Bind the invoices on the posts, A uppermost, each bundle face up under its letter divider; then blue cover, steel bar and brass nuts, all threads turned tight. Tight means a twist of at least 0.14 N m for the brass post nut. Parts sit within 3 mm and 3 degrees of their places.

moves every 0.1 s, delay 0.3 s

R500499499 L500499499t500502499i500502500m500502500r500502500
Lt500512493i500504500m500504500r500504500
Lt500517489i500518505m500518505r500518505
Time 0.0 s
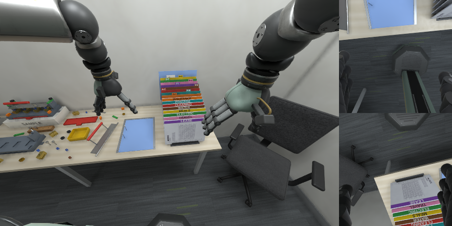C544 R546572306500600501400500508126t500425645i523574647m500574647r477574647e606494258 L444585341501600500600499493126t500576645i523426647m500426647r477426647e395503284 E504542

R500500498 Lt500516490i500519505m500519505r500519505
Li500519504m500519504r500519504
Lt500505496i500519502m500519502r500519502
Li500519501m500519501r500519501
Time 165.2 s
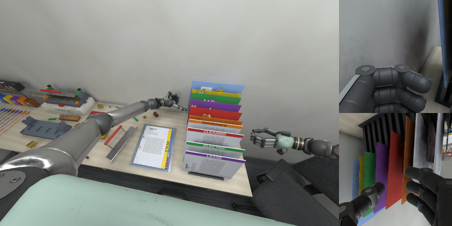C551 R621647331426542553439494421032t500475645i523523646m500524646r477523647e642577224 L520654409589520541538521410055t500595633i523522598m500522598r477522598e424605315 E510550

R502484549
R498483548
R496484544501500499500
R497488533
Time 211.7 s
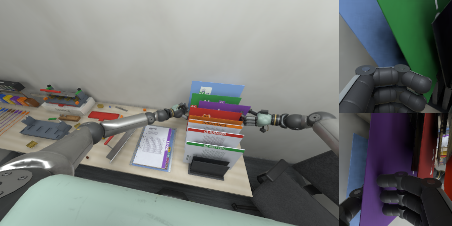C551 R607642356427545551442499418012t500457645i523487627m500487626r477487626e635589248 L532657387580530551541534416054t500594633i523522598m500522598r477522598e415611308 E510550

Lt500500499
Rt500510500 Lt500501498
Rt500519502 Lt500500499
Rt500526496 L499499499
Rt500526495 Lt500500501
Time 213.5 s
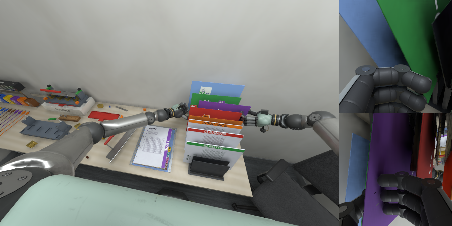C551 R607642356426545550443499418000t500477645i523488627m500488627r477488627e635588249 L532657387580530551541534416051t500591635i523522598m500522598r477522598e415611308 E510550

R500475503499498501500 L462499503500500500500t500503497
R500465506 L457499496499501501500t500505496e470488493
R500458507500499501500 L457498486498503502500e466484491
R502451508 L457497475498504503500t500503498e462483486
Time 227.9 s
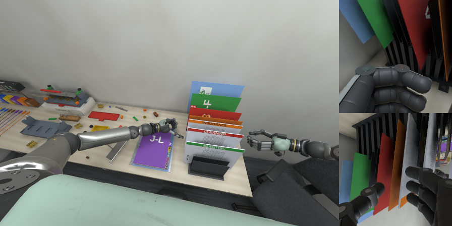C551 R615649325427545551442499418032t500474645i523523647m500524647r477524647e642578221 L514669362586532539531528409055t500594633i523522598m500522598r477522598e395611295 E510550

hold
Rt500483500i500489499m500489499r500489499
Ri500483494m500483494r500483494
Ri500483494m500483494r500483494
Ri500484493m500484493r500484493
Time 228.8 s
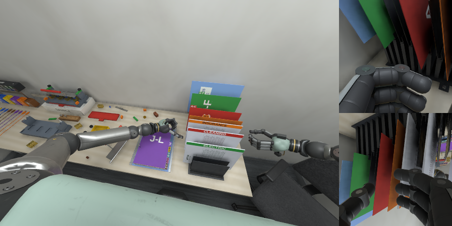C551 R614649325427545551442499418029t500459645i523505641m500505641r477505641e642578220 L513669362586532540531528409055t500594633i523522598m500522598r477522598e395610295 E510550

Ri500495493m500495493r500495493
Ri500497496m500497496r500497496
hold
hold
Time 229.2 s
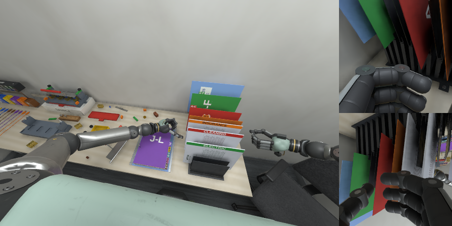C551 R614649325427545551442499418014t500458645i523489630m500490630r477490630e642578220 L513669362586532540531528409055t500594633i523522598m500522598r477522598e395610295 E510550

R495498500 L500499498501499500500
R492498500 L502498497502497500500
R488498501 L506497495503495501500
R485498501 L510497494503494501500
R483498502 L515497493502495500500
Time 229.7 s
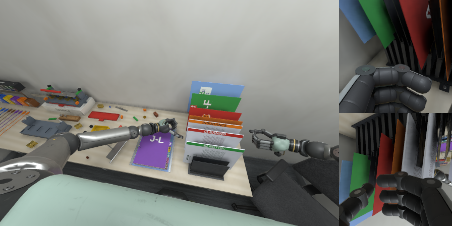C551 R614649325427545551442499418012t500458645i523487626m500487626r477487626e642578220 L513669362586531540532528410055t500594633i523522598m500522598r477522598e395611295 E510550

R483499502 L519497494502496500500
R485499502 L519498494502497500500
R487499501 L519498494501498500500t500499499
R489498500 L514498496501498500500t500500499
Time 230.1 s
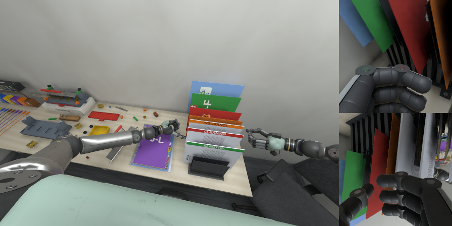C551 R608649326427545551442499418012t500458645i523487626m500487626r477487626e642579220 L518668360582531548538532413055t500594633i523522598m500522598r477522598e397614293 E510550

R493499500 L509499497t500500498
R496499499 Lt500499500
Lt500497502
R499499499 L499499499t500495505
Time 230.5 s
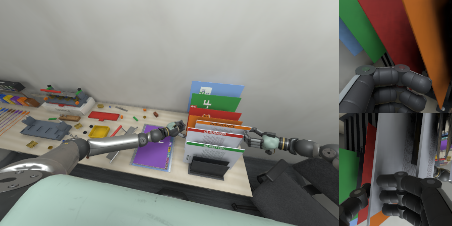C551 R603649327427545551442499418012t500458645i523487626m500487626r477487626e642579220 L526667358581530551541534415054t500594633i523522598m500522598r477522598e402618293 E510550

Lt500491507
Lt500489509
Lt500490507
Lt500492505
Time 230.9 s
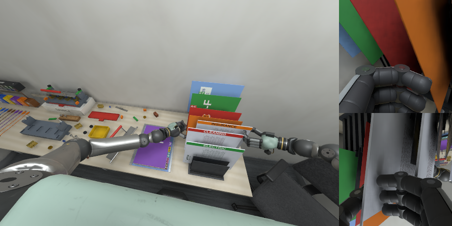C551 R602649327427545551442499418012t500458645i523487626m500487626r477487626e642580220 L527667358580530551541534415053t500592634i523522598m500522598r477522598e403619293 E510550

Lt500499500
Lt500507494
Rt500509500 Lt500514489
Rt500519501 Lt500512490
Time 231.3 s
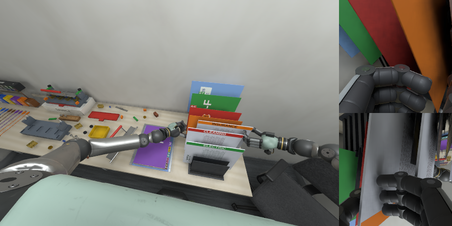C551 R602649327427545551442499418012t500458645i523487626m500487626r477487626e642580220 L527667357581530551541534415047t500586639i523522598m500522598r477522598e403619293 E510550

Rt500526496 Lt500505496
Rt500526495 Lt500500501
Rt500528490r500499499 Lt500498502
R498499499500500500500t500529488m500498499r500497498
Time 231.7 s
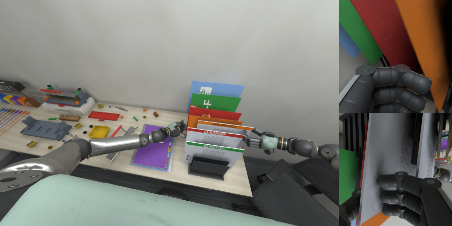C551 R602649327427545551442499418005t500464645i523487626m500487626r477487626e641580220 L527667358580530551541534415055t500595632i523522598m500522598r477522598e403619293 E510550

Rt500530485i500496498m500496498r500495497 Lt500498501
Rt500530483i500494497m500493497r500492495
Ri500491496m500491497r500490495 Lt500498502
Rt500530484i500491497m500491498r500491496 Lt500497503
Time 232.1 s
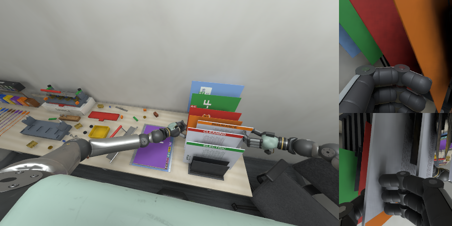C551 R602649327426545551443499418000t500476644i523489627m500489627r477490627e642580220 L527667358580530551541534416055t500595632i523522598m500522598r477522598e403619293 E510550

Lt500498502
Lt500498501
Lt500498500
R500499501 L498499500t500500499
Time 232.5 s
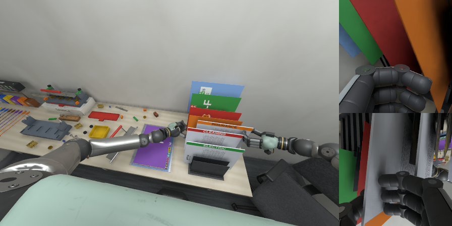C551 R602649327426545550444499417000t500475644i523488627m500488627r477489627e642580220 L527667358580530551541534416054t500594634i523522598m500522598r477522598e403619293 E510550

R500495501500501498500 L493499501e497496503
R500489502500500495500 L486499502t500502499
R500479504499498491500i500498498m500498498r500497498 L475499503t500502499
R500471505497497488500i500497498m500497498r500496497 L465499503
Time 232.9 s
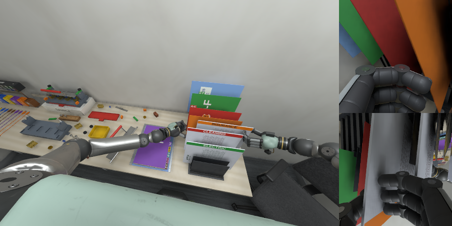C551 R602648327426545549444498417000t500475644i523488627m500488627r477489627e641580221 L527667358580530551541534416052t500592634i523522598m500522598r477522598e403619293 E510550

R500467506497496487500i500496497m500496497r500495496 L459498500499501501500
R500466505497496486500i500493496m500493497r500492495 L456495495498503502500e469477494
R500466505496495486500i500491496m500491497r500491496 L455492488498505503500e465471493
R498466506496495487500i500491497m500492498 L454490482497506504500e464467490
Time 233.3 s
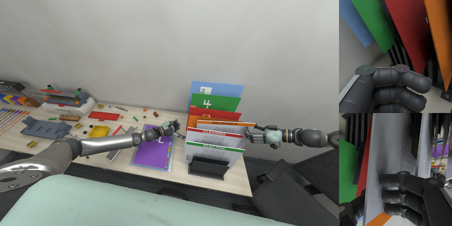C551 R602639329430557544448502415000t500476644i523490627m500490627r477490627e642576222 L515667359580530551541534415054t500594633i523522598m500522598r477522598e396615292 E510550

R490467508497496490500 L454490479496506504500e466465487
R481467510497498493500e497497526 L455489478496507504500
R469468512498499496500e498491527 L454489476496507505500
R461469514499500499500e497490527 L455489477496507505500
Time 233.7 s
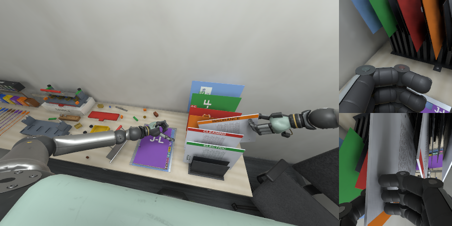C551 R603626331440572535456507411000t500475644i523489627m500489627r477489628e643574229 L495664353582537544533532411055t500594633i523522598m500522598r477522598e381602288 E510550

R457469516499501501500e495491529 L455488477496507504500
R456470516499501502500e494489530 L454488478496508504500
R457471516499501503500e493487530 L455489477496508504500
R457470515499502502500e492483531 L455490479496507504500
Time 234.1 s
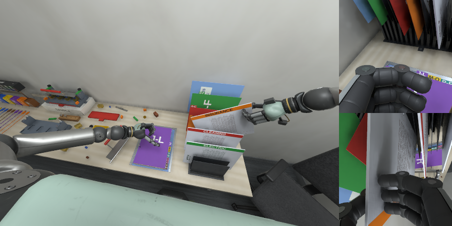C551 R589613337444576532457506410000t500475644i523488627m500489628r477489629e642571241 L476659343583545533522529407055t500594633i523522598m500522598r477522598e368586280 E510550

R458470515500502502500e490485532 L456494483496507505500
R458470515500501502500e487485534 L456499489496508505500
R458471516499501502500e484482535 L456508498496508505500
R458472515499501502500e482478533 L457516506496507505500e501507505
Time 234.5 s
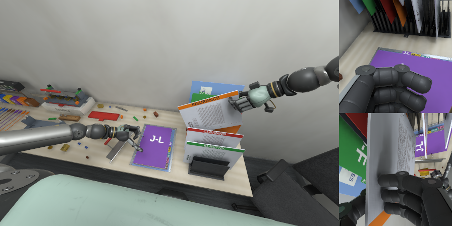C551 R570600344443576530456503410000t500475644i523488627m500489628r477489629e639564254 L456655333582552521510524403055t500594633i523522598m500522598r477522598e360570271 E510550

R459471515499501502500e480477531 L459519510496507505500e503514508
R460472512499501502500e478482531 L463519509496507504500e505515515
R465478506497503504500e481489525 L472512508497505503500e506510513
R472490497494505506500 L484508504498503503500
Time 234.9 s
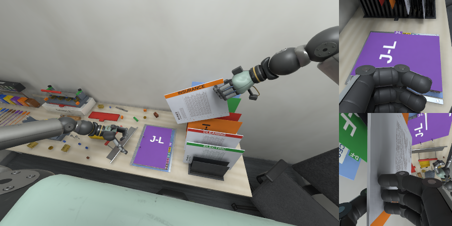C551 R551588352442576530455500411000t500475644i523488627m500489628r477489629e632556268 L436661333580560509497518402054t500594633i523522598m500522598r477522598e359566268 E510550

R479499488491508508500 L493503500
R484506480489510509500
R487510477489510510500
R486511476488510511500
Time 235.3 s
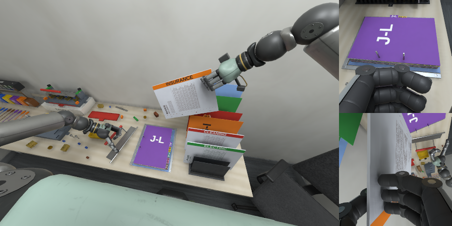C551 R537581353439574528450490414000t500475644i523488627m500489628r477489629e625551278 L426666336578563501490514401054t500594633i523522598m500522598r477522598e361570272 E510550

R485512477487511511500
R484512477487511510500
R485511477488510510500
R486511477488510511500
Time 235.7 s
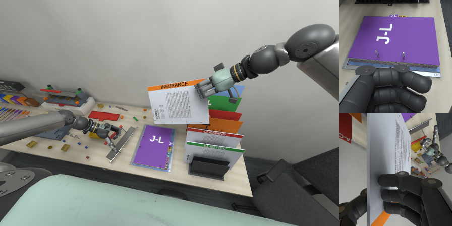C551 R529586344433570525440468427000t500475644i523488627m500489628r477489630e627558277 L425666336577563502490514402054t500594633i523522598m500522598r477522598e361571273 E510550

R485514479489511511500
R483518482491512512500
R481522487494512512500
R478527491496513513500
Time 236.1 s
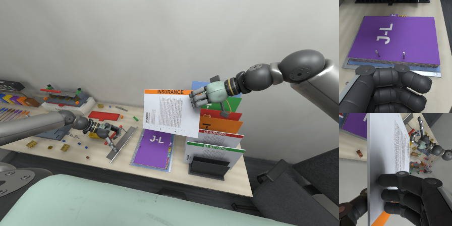C551 R522591335427564524435446446000t500475644i523488627m500489628r477489630e629566272 L425666336577563501490514402054t500594633i523522598m500522598r477522598e361571273 E510550

R476530493498514514500
R476531494499514514500
R476530494499514513500
R476531494499514513500
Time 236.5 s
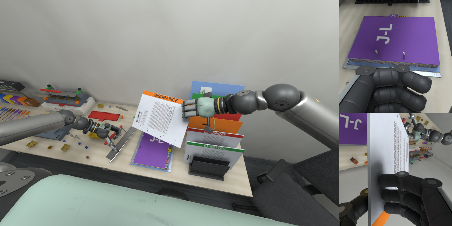C551 R512602331422553533438431464000t500475644i523488627m500489628r477489630e630579267 L425666337577563502490514402054t500594633i523522598m500522598r477522598e361571273 E510550

R475531495499514514500
R475531495499514514500
R476531495499515513500
R476532494499515513500
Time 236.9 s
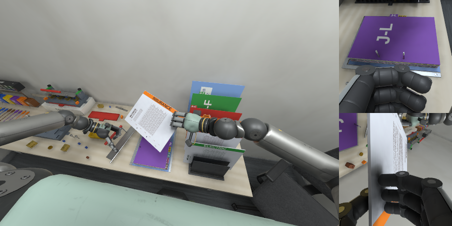C551 R501616329422538549446419478000t500474644i523488628m500489628r477489630e626597261 L425666337577563502490514402054t500594633i523522598m500522598r477522598e361571273 E510550

R478533493499515512500
R481532490500515511500
R487533485499517510500
R494534480499518508500
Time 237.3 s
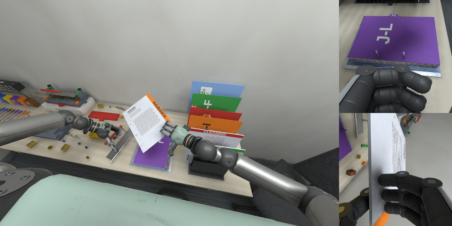C551 R491630328428526564460409492000t500474644i523488628m500489629r477489630e614619249 L426666337577563502490514402054t500594633i523522598m500522598r477522598e361571273 E510550

R499535477499518507500 L501499499
R500536475498518506500e464518460
R500535475498518506500e462514463
R500535476498518506500
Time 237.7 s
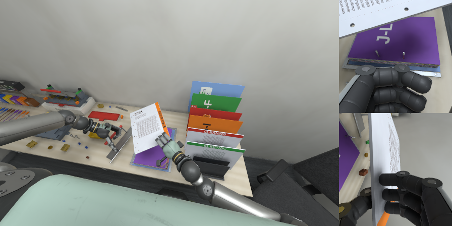C551 R486645322444520580472404504000t500474644i523489629m500489629r477489630e597635231 L426666337577563502490514402054t500594633i523522598m500522598r477522598e362571274 E510550

R500535477498518506500
R500533479499516505500
R500529483499512503500
R501524489499507502500
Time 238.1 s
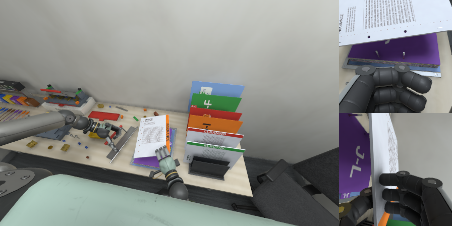C551 R487662312465520592483403515000t500474644i523489629m500489630r477489630e581641214 L426666337577563502490514402054t500594633i523522598m500522598r477522598e362571274 E510550

R501516495500503502500
R501509498
R501503499
R501500499501500500500
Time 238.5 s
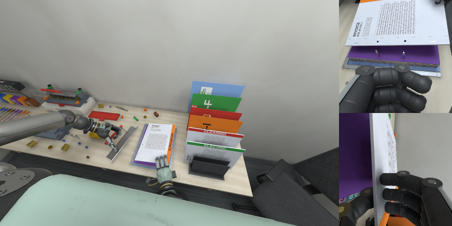C551 R488674307479521595490402519000t500474644i523489630m500489630r477490630e568642205 L426666337577563502490514402054t500594633i523522598m500522598r477522598e362571274 E510550

hold
R500498499
hold
hold
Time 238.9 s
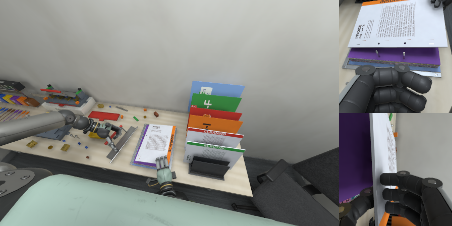C551 R488676307479521596490402519000t500474644i523489630m500489630r477490630e567642205 L426666337577563502490514402054t500594633i523522598m500522598r477522598e362571274 E510550

hold
hold
R501499499
R503499499 L502499498
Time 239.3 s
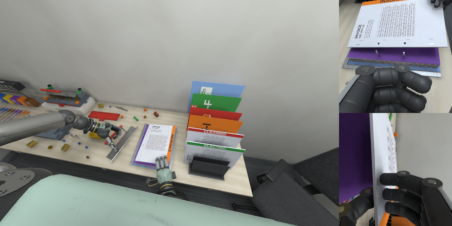C551 R488676307479521596490402519000t500474644i523489630m500489630r477490630e567642205 L426666337577563502490514402054t500594633i523522598m500522598r477522598e362571274 E510550

hold
hold
hold
R501497499
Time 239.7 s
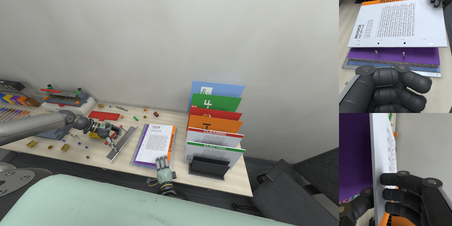C551 R488676307479521596490402519000t500474644i523489630m500489630r477490630e568642205 L426666337577563501490514402054t500594633i523522598m500522598r477522598e362571274 E510550

R500495499502500500500
R500496499504500500500
R500498498505500501500
R500500499506499502500
R500501499505499501500
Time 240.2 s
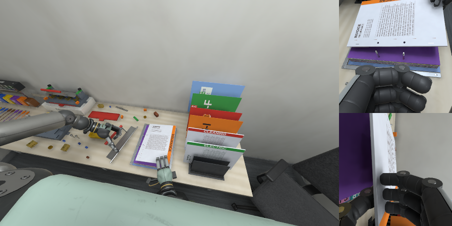C551 R488675307479520596490402519000t500474644i523489630m500489630r477490630e568642205 L426666337577563502490514402054t500594633i523522598m500522598r477522598e362571274 E510550

R501501499503500500500
hold
hold
R500499499501500501500
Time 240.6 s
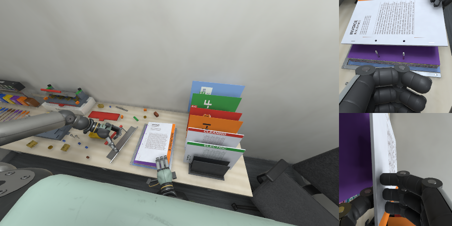C551 R488675307478514597491401512000t500474644i523489630m500489630r477490630e567642205 L426666337577563502490514402054t500594633i523522598m500522598r477522598e362571274 E510550

hold
R501499499
hold
hold
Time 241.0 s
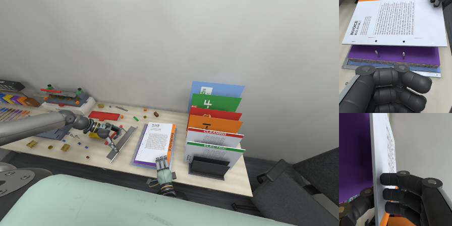C551 R488675307479513597491401512000t500474644i523489630m500489630r477490630e567643205 L426666337577563502490514402054t500594633i523522598m500522598r477522598e362571274 E510550

R498500499
R495501499
R490502500
R488503500502500500500
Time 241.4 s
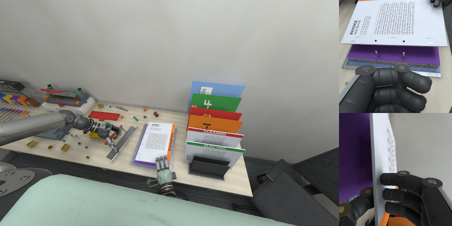C551 R488675307479513597491401512000t500474644i523489630m500489630r477490630e567643205 L426666337577563502490514402054t500594633i523522598m500522598r477522598e362571274 E510550

R490502500
R494501500e492501505
R497500499e496501504
Re498501502
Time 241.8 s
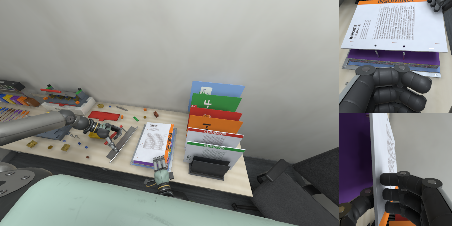C551 R483677307479513597491401511000t500474644i523489630m500490630r477490630e563643206 L426666337577563502490514402054t500594633i523522598m500522598r477522598e362571274 E510550

hold
hold
hold
R501500499
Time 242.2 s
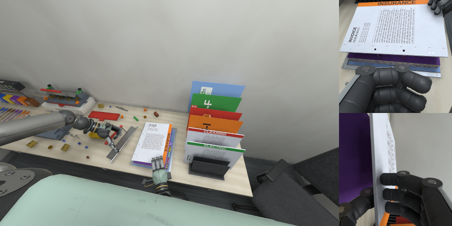C551 R482677307479512597491401511000t500474644i523489630m500489630r477490630e561643207 L426666337577563501490514402054t500594633i523522598m500522598r477522598e362571274 E510550

R501501499
R501502499501501500500
R500504499
R500507499
R501508499
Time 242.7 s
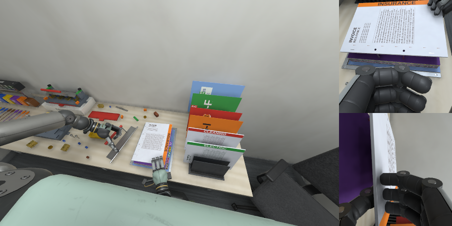C551 R482678307479512597491401511000t500474644i523489630m500489630r477490630e561643207 L426666337577563502490514402054t500594633i523522598m500522598r477522598e362571274 E510550

R501506499
R501504499
hold
hold
